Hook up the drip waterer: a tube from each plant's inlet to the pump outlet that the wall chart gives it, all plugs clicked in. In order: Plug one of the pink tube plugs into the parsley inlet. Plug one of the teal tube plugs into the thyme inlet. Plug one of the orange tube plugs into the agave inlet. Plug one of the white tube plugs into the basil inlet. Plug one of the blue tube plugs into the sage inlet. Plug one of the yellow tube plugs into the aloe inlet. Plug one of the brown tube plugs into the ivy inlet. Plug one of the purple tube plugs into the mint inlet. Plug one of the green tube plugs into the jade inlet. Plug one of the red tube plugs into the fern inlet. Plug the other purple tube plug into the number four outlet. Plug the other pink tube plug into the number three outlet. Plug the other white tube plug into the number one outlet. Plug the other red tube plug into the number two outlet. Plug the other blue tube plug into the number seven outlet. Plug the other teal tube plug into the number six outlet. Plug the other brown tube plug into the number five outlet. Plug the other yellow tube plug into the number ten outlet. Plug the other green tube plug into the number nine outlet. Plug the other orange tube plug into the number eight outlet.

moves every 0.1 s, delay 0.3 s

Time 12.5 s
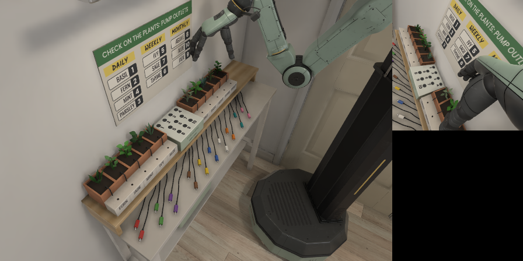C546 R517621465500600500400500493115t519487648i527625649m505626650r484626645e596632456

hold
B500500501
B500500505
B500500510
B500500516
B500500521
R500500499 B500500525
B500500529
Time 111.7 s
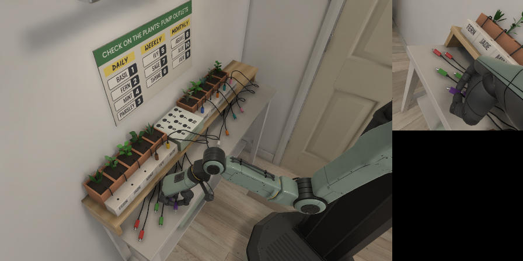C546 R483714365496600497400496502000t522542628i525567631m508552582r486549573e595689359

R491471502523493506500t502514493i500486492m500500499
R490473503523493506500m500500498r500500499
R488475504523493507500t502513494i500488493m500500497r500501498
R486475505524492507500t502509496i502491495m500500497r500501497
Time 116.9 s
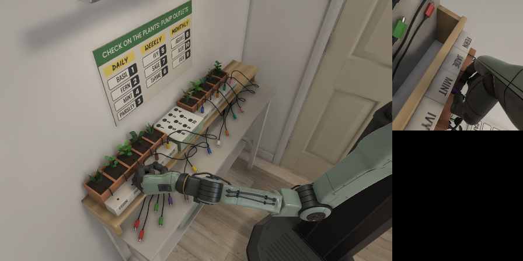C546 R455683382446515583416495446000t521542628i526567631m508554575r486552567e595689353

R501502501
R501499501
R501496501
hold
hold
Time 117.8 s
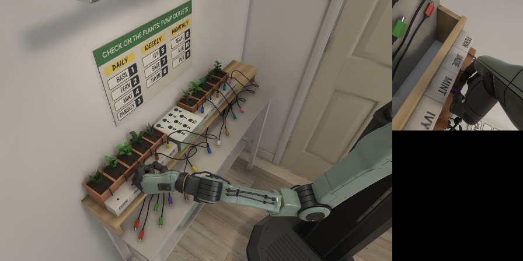C546 R456682383446516583416496446000t522542629i526567631m508554575r486552567e595689353

R501505500
R501508500
Rt503512494i502487492
R501506500t501503499i500497499
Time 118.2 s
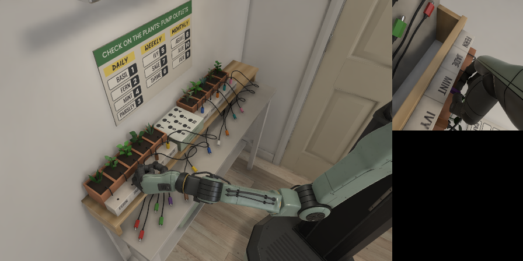C546 R456682383446516583416496446000t523542629i526567631m508554575r486552567e595689353

R501504501t500499500i498500500
R501503501
R501501501t501498500i500501499
Ri500501499
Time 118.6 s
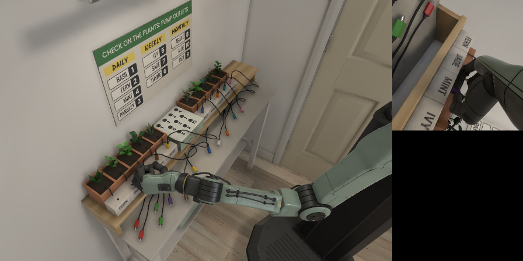C546 R455682383446515583416495446000t522542629i529567632m508554575r486552567e595689353

R501500500t500496500i500503499
R502499497t500496500i499506499m500499505r500498505
R504498493t500499500i499504499m500499506
R507497489499500500500t500497500i499505500m500499508r500499506
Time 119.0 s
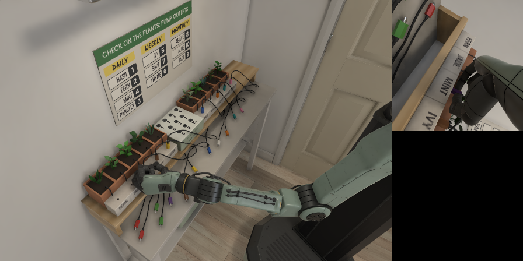C546 R456683383446516583416496446002t523541629i526569632m508554575r486552567e596689353

R509497486497501500500t500495500i499505500m500500507r500499506
R510500483493503498500t500496500i499504500m500499506r500499506
R510504483489504496500t500499500m500499505r500498505
R509508483484505495500i499500500
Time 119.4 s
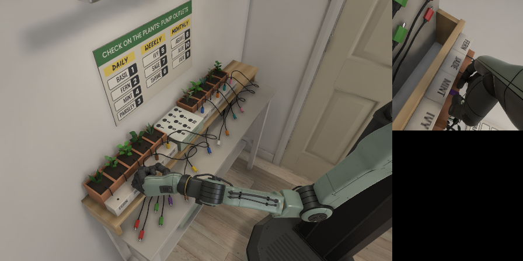C546 R458682380446517583416496446008t523537629i525575631m508553582r486550572e597690352

R508511484481507494500m500500502
R507512485480507494500r500500501
R506513485480507494500
R506514486480507493500
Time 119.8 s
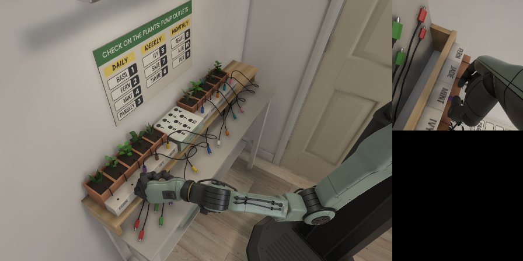C546 R462685373452533581413492452012t522534629i523579631m508552589r486548579e597690350

R506514487480507493500
R506515487479507494500
R505516488479507494500
R504516489480506493500
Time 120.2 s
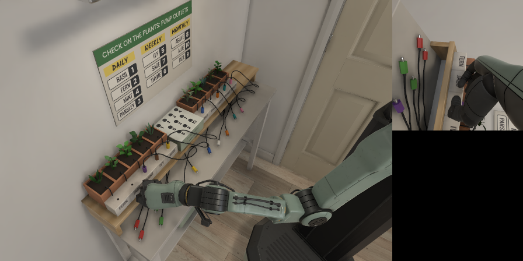C546 R466692365465560572407487465012t522534629i523579631m508552589r486548580e593688348

R504517490479506493500
R504519492479507494500
R504520493480507494500
R503521494480507494500
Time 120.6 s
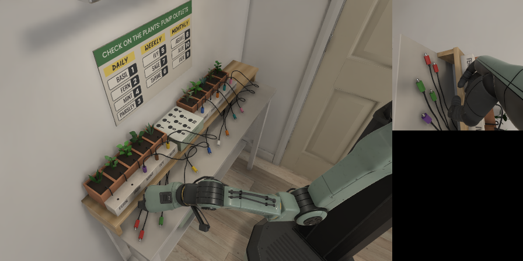C546 R469700359478582552403488479012t522534629i523579631m508552590r486548580e589686349

R502520497480506494500
R501520498482506494500
R500518500484505495500
R500513500488504497500
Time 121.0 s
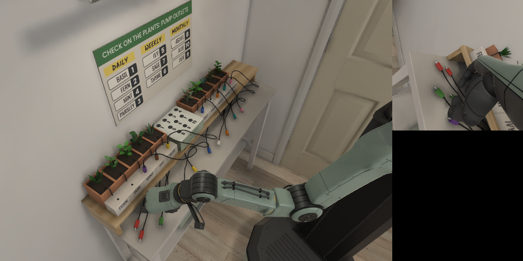C546 R471709355491596526401493492012t522534629i523579631m508552590r486548580e586685351

R500507500493502499500
hold
hold
R499501500
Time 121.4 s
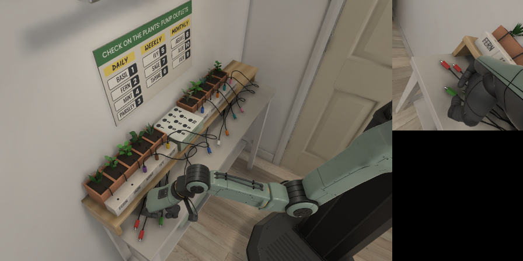C546 R472717353500600502400500501012t522534629i523579631m508552590r486548580e585685354

R498504500500498500500
R498506500500497499500
R498508500500497500500t500501500i500498500
R498508500t500505500i501495500
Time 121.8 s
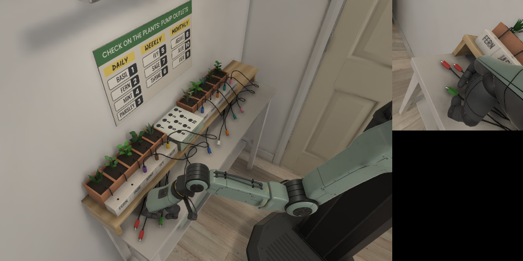C546 R472718353500600500400500501012t522534629i523579631m508552590r486548580e585685355

R499507501i501495500
R500504501i501495500
Ri501495500
Rt500501500i500495500
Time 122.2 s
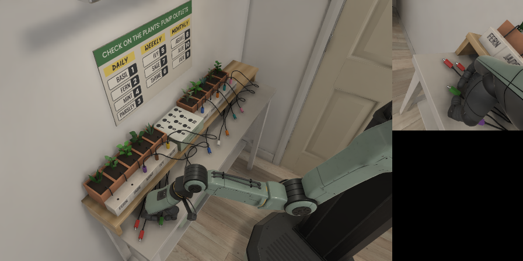C546 R470721353500600500400500498010t522536629i523577631m508552590r486548580e584684355

Rt500501500i500495500
Rt500501499i500497499
Rt501508495i502492495m500500497r500501497
Rt501509495i502491495m500499496r500500496
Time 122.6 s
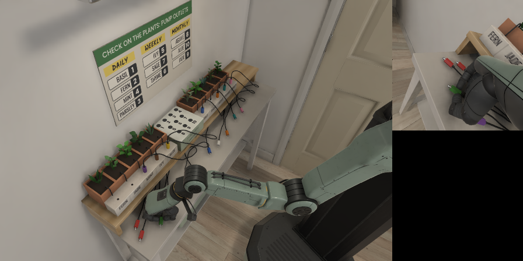C546 R470722353500600500400500498003t522539629i525570631m508552590r486548580e584684355

Rt501508497i501493497
R500498499t501506499m500500496r500500497
R500496499501500500500r500501497
R500489499503499501500t501508497i502492496m500501497
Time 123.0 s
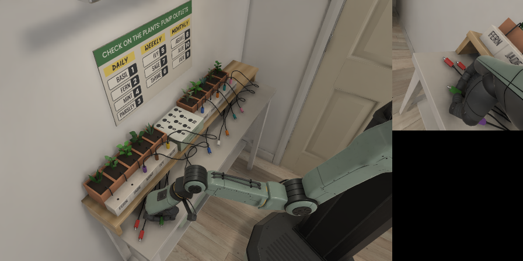C546 R470722353500600500400500498000t523541627i525568629m508552587r486549577e584684355

R500482499507498502500
R500475498512496504500t501509496i502490495m500501498r500501499
R499470497517494505500
R499469497520494506500t501511496i501489495r500500498
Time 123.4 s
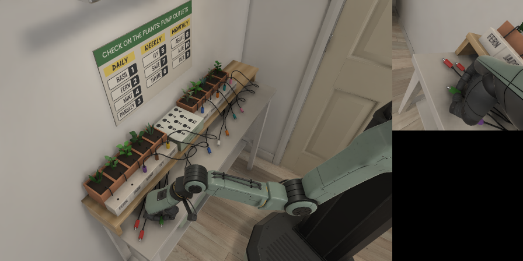C546 R470720353499600502400499497000t523542628i525567630m508552583r486549573e584684355

R498469498521494507500
R497469499521493507500t501512494i502488493m500500499r500500499
R495470500521493506500
R493472501521494506500t502513494i503486492m500500498r500501499
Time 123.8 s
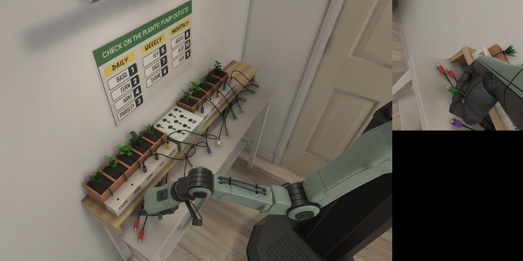C546 R470707353490596525401493489000t523542628i525567631m508553581r486550572e585685351

R491472503521494507500
R489474505521493507500t502514493i503486491
R486476507521493507500
R483480509521493507500t502516492i503485490m500500499r500500499
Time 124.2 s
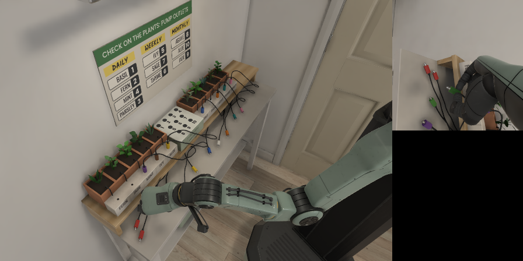C546 R467693355477582552404488476000t522542628i525567631m508553580r486550571e585685347

R481484511521493507500
R480489513521494508500t502517491i503484489m500501499r500500499
R479494515519494508500
R480499516518494506500t502517491i502482488m500500499r500501499
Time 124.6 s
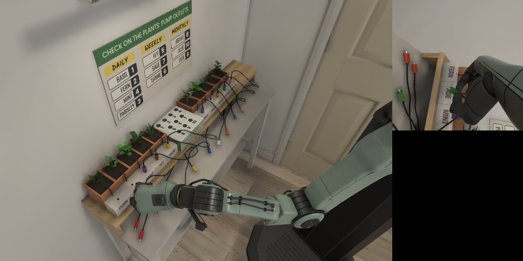C546 R460682358463559572408489462000t522542628i525567631m508553579r486551570e585684345

R482502516517494506500
R488503512512496505500
R494504508507497503500
R497502503t503518490m500501499r500500499
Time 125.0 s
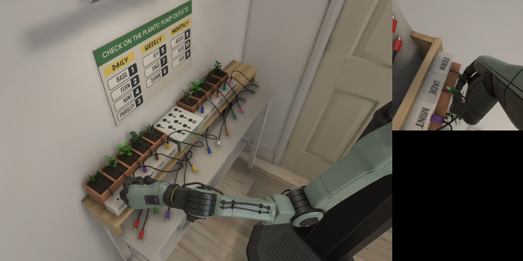C546 R451677365451531582413493451000t522542628i525567631m508554578r486551569e585684347

R499501501
hold
hold
hold
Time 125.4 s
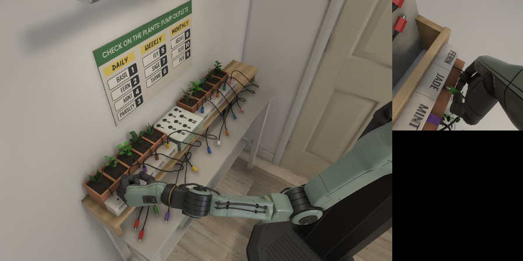C546 R447678369446518582416495446000t522542628i525567631m508554577r486552568e585685348

hold
R501501500501500500500
R501502500502500501500
R501503500502500502500
R500505500502500501500
R500507500
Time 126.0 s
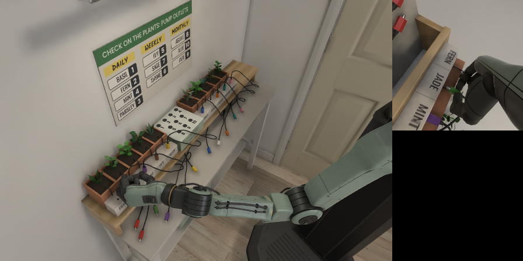C546 R447678369446518582416495446000t522542628i525567631m508554576r486552568e585685348

R500508500
R500507500
R501508500500500500500
hold
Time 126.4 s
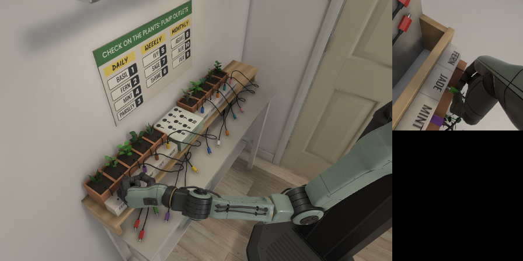C546 R447680369446515583416495446000t522542628i525567631m508554576r486552568e586685348

hold
Rt505517491i504481487
hold
R500507501
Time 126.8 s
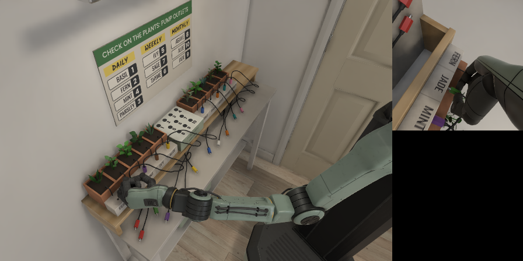C546 R447680369446514583416494446000t521543628i525567632m508554576r486552568e587685348

R500505501
R500503501
R500499501
R500495501
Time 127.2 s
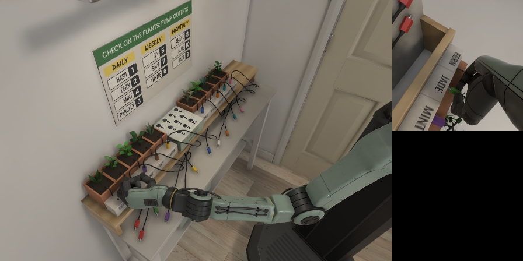C546 R447680369446514583416495446000t521542628i524567632m508554576r486552568e587685348

R500493500
R500493500
hold
hold
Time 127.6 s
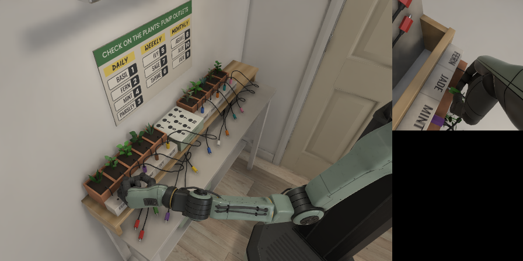C546 R447679369446515583416495446000t522542629i524567631m508554576r486552568e587685348

hold
R500500500500500499500
R500501500499500498500
R499502500499500497500
